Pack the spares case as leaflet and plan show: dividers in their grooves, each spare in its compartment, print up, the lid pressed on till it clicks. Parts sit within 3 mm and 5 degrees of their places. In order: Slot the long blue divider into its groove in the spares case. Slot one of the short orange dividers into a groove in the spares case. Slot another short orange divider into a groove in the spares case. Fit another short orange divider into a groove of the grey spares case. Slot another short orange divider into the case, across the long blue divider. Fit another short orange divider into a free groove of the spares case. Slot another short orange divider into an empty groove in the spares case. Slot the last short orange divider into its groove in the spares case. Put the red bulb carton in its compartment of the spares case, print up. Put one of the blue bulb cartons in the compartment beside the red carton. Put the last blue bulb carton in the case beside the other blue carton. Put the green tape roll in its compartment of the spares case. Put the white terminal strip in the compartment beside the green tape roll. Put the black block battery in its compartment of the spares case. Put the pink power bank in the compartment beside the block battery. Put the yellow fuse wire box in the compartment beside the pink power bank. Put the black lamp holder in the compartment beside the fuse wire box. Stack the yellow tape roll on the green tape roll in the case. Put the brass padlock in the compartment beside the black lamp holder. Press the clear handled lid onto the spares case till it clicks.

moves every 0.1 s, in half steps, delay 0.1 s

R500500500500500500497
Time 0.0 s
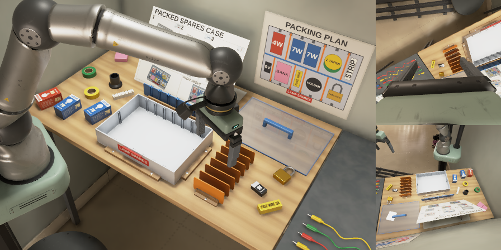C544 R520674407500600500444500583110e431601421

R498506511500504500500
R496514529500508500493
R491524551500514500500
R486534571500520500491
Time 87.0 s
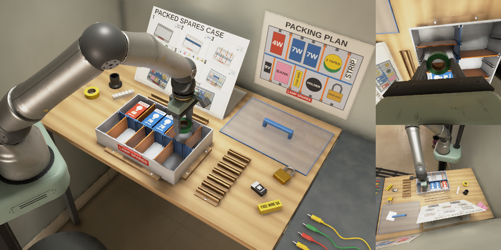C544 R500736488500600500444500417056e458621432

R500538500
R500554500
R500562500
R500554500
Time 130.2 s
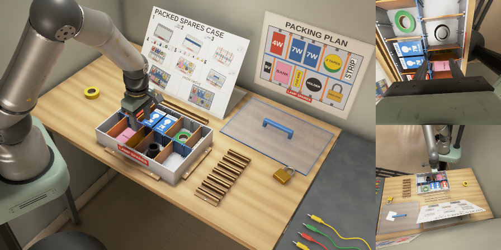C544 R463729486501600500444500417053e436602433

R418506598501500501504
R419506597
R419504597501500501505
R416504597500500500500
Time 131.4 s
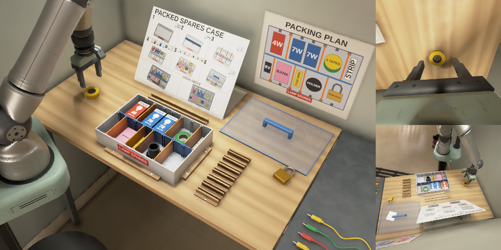C544 R412737548500600500443500418074e432616486

R497532503500500500503
R503514500
hold
hold
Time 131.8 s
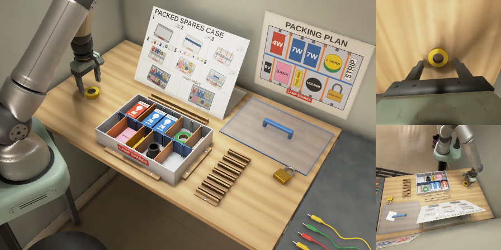C544 R410744550500600499443499418077e432620492

hold
hold
R500518500
R500536500
R501542499
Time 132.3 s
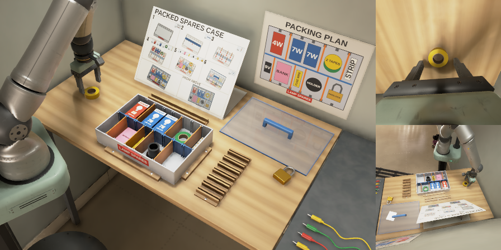C544 R410746550500600500443500418077e432621493

R501536499503500500490
R500522500
R500508500500500500460
R500502500500500500460
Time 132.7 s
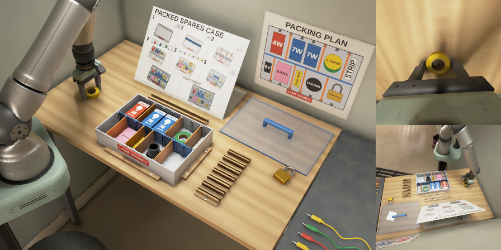C544 R410753550500600500443500418055e432625497

R500500500500500500490
R500500500500500500490
R500498500500500500490
R500486500
R500470500e506488484
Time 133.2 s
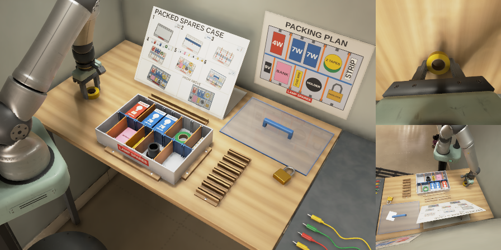C544 R410753550500600500443500417055e432625497

R501452499
R504436498
R519422485
R542422468
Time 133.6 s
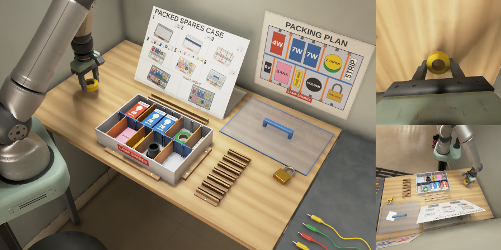C544 R411741550500600501444501417055e432619491

R569450452
R587482441
R595500435
R596502433
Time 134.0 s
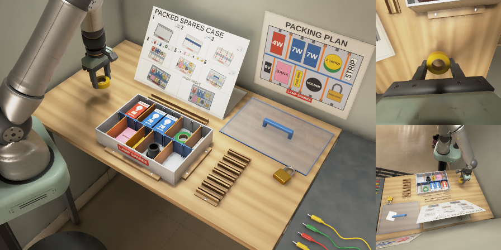C544 R430732536500600501444500417055e437611471

R598502435
R598500435e531502436
R595500435
R595502435
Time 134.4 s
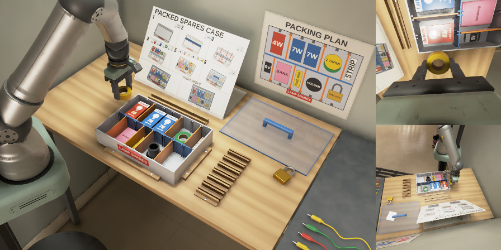C544 R451732522500600500444500417055e444610457

R596502433
R596500433
R596500433
R596502433
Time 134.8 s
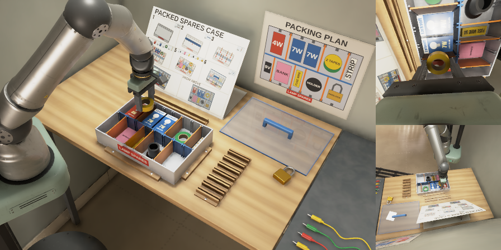C544 R472733507500600500444500417055e449612445

R595502435
R593500436e528524449
R587504441
R574508449
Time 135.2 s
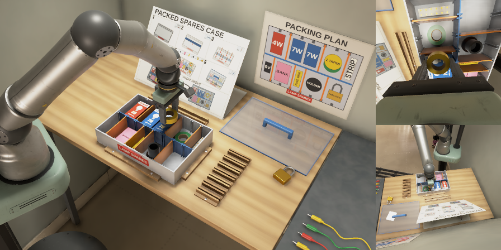C544 R490733494500600500443500418055e453616436

R549514467
R528518482
R511512494
hold
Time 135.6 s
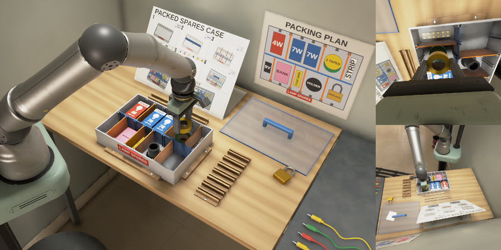C544 R500736488500600500444500417055e458621431

hold
R500500500
R500502500
R499514499
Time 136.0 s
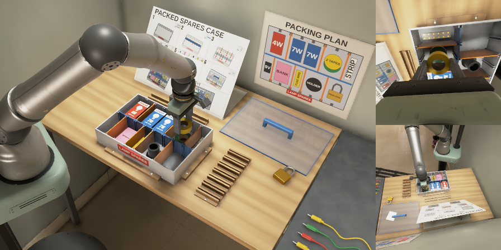C544 R500736488500600500443500417055e458621431

R499526499
R500540500
R500546500
R499540501
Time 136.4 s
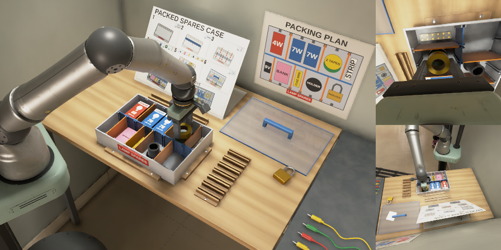C544 R500743488500600500443500418055e460623432

R500526500
R500512500
R500504500
hold
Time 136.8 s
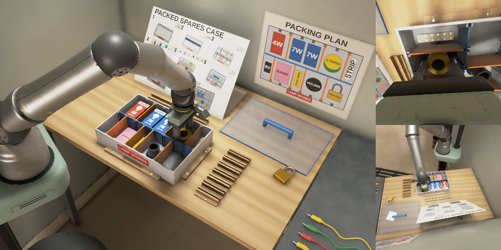C544 R500748488500600500443500418055e463627434

hold
R500502500500500500510
R500502500500500500507
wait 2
R500488500
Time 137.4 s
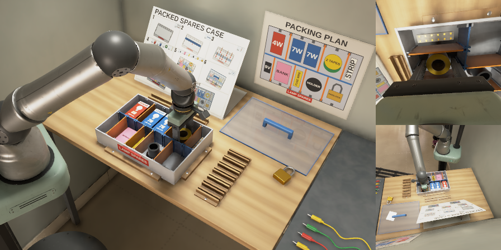C544 R500748488500600500443500418062e463627434

R500468500
R500446500
R500426500
R500426500
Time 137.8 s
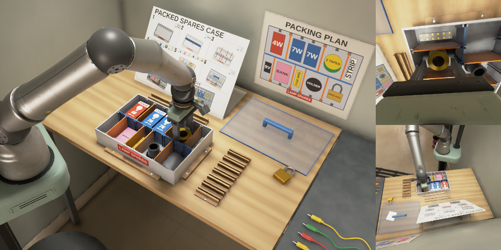C544 R500741488500600500444500417062e460623432

R500444500e478478485
R500468500
hold
R500498500
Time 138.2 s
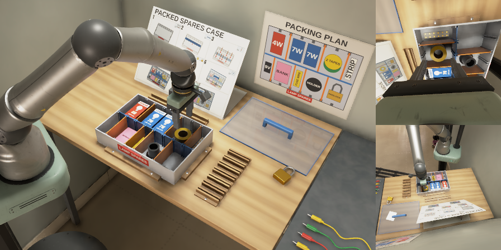C544 R500729488500600500443500418062e454617429

hold
R500500500
B500497500
B500487500
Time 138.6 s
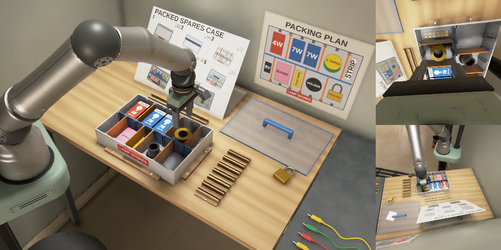C544 R500729488500600500443500418062e454617429

B500473500
B500460500
B500449499
B500443499
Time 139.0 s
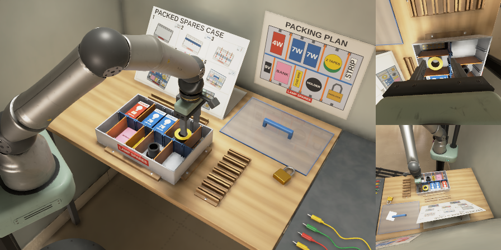C544 R507729477500600500443500418062e460617421

B500441500
B500441500
B501446500
B501454499
